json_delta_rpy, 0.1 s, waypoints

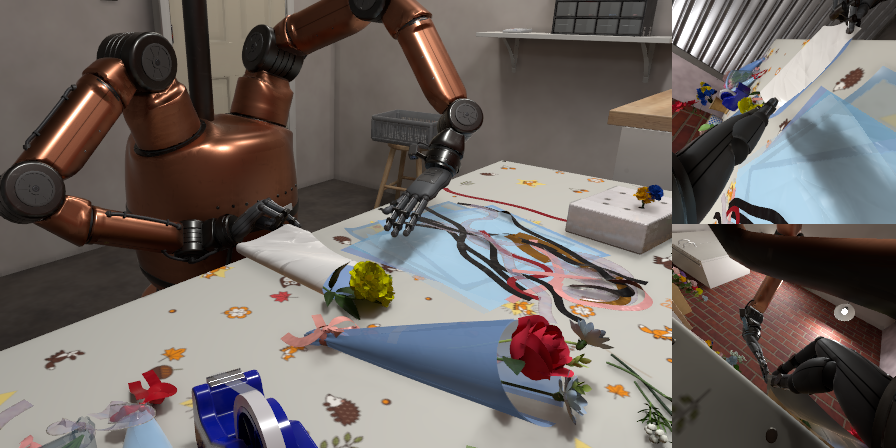R 342 -63 775, 84 46 -29, 26 13 96, 0, tips 10 36 105, 14 42 105, 5 37 58, -8 35 51. L 537 47 788, 1 -8 -100, -8 99 -9, 25, tips 47 -87 63, 23 -121 81, 3 -128 86, -15 -123 81. Camera 1054 -745 1148, -62 70 -35, 74 67 1

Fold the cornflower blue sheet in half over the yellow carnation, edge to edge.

{"right": {"position": {"x": 3.7, "y": 3.9, "z": 0.7}, "rotation": {"roll": -0.1, "pitch": 0.0, "yaw": 0.0}, "grip": 0.01, "thumb": {"thumb_x": 3.2, "thumb_y": 7.3, "thumb_z": -1.9}, "index": {"index_x": 1.4, "index_y": -6.6, "index_z": -2.2}, "middle": {"middle_x": 0.0, "middle_y": 0.0, "middle_z": 0.8}, "ring": {"ring_x": 0.0, "ring_y": -1.0, "ring_z": 1.3}}, "left": {"rotation": {"roll": 0.2, "pitch": 0.1, "yaw": -0.1}, "grip": 0.30, "thumb": {"thumb_x": -0.4, "thumb_y": 0.2, "thumb_z": -0.2}, "index": {"index_x": 0.1, "index_y": -0.3, "index_z": -0.7}, "middle": {"middle_x": 0.0, "middle_y": 0.0, "middle_z": -0.1}, "ring": {"ring_x": 0.0, "ring_y": -1.2, "ring_z": -1.0}}}
